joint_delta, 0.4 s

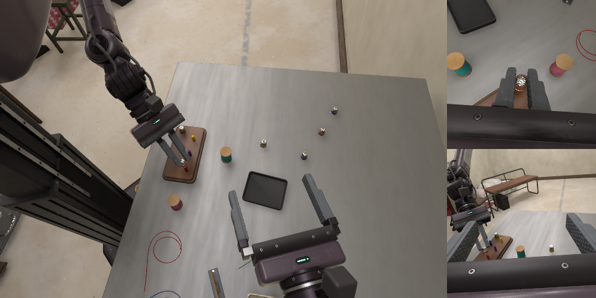R joints 60 66 -121 84 24 72 -121, 372 -212 252, -5 100 -7, 100 4 -6, 110. L joints 7 42 -90 107 17 -23 -161, 219 -37 86, 36 -63 -69, -87 -50 0, 13. Torso joints 930. Base. Camera 294 -339 647, 4 48 -88, 98 -19 -6

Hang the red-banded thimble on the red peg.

L498483499457500526506496
